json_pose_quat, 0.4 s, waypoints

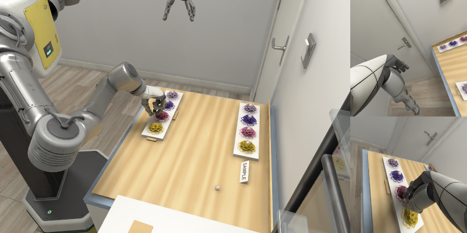R 513 -164 79, 0 0 -100, 91 41 0, 7, tips 16 38 134, 26 59 135, 7 62 135, -11 44 67. L 643 189 336, 0 0 -100, -100 0 0, 104, tips 9 10 133, 25 -112 135, 6 -113 135, -11 -113 131. Base. Camera 524 -952 702, 8 77 -64, 100 -9 1
{"right": {"position": [0.513, -0.164, 0.079], "rotation": [0.003, -0.543, -0.840, 0.000], "gripper": 0.007, "thumb": [0.016, 0.038, 0.134], "index": [0.026, 0.059, 0.135], "middle": [0.007, 0.062, 0.135], "ring": [-0.011, 0.044, 0.067]}, "left": {"position": [0.643, 0.189, 0.336], "rotation": [0.000, 0.707, -0.707, -0.002], "gripper": 0.104, "thumb": [0.009, 0.010, 0.133], "index": [0.025, -0.112, 0.135], "middle": [0.006, -0.113, 0.135], "ring": [-0.011, -0.113, 0.131]}, "base": [0.000, 0.000, 0.000]}

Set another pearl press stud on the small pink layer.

{"right": {"position": [0.545, -0.138, 0.074], "rotation": [0.000, -0.608, -0.794, -0.004], "gripper": 0.000, "thumb": [0.017, 0.042, 0.133], "index": [0.025, 0.057, 0.134], "middle": [0.007, 0.059, 0.134], "ring": [-0.011, 0.045, 0.066]}, "left": {"position": [0.643, 0.190, 0.336], "rotation": [0.000, 0.707, -0.707, -0.001]}}
